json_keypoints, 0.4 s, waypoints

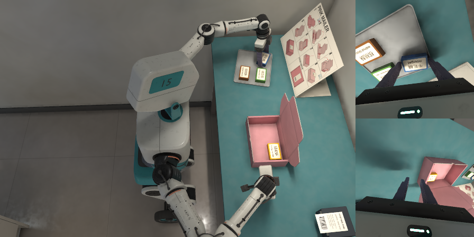R 489 -204 996, 31 40 -86, -7 91 40, 39. L 583 529 908, 19 -10 -98, 48 88 0, 95. Base. Camera 149 -613 2329, -4 47 -88, 100 -1 -5
{"right": {"points": [451.6, -252.6, 1099.5, 490.9, -231.0, 984.3, 486.8, -177.2, 1008.1]}, "left": {"points": [561.1, 541.1, 1025.6, 610.8, 579.5, 908.3, 556.0, 478.4, 908.4]}, "base": [0.0, 0.0, 0.000]}

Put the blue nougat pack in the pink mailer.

{"right": {"points": [451.3, -252.9, 1099.6, 490.6, -231.2, 984.5, 486.5, -177.5, 1008.3]}, "left": {"points": [561.0, 541.2, 1025.6, 609.2, 577.0, 908.3, 557.3, 481.2, 908.4]}, "base": [-0.2, 0.0, 0.000]}
